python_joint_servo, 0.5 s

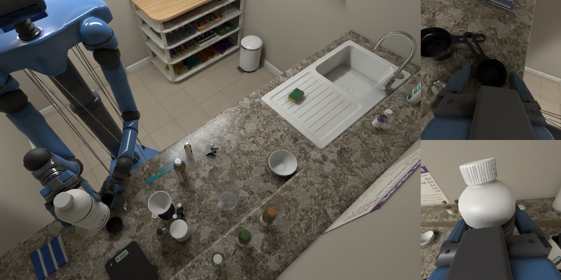R joints -5 46 115 5 -82 -2, 719 -138 538, 97 17 -18, 17 -98 0, 90. L joints -32 7 92 38 -65 -53, 456 -167 29, 15 -75 -64, -98 -19 -1, 88. Torso joints 761. Base. Camera 1105 78 1215, -43 28 -86, 60 80 -4
right.servo_j([-0.093, 0.811, 2.011, 0.080, -1.427, -0.031])
right.gripper.move(0.090)
left.servo_j([-0.561, 0.131, 1.604, 0.662, -1.141, -0.918])
left.gripper.move(0.088)
torso.move(0.761)
base.move(0.000, 0.000, 0.000)

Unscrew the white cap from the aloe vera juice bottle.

right.servo_j([-0.056, 0.572, 1.951, 0.230, -1.064, -0.290])
right.gripper.move(0.084)
left.servo_j([-0.505, 0.090, 1.756, 0.662, -1.264, -0.898])
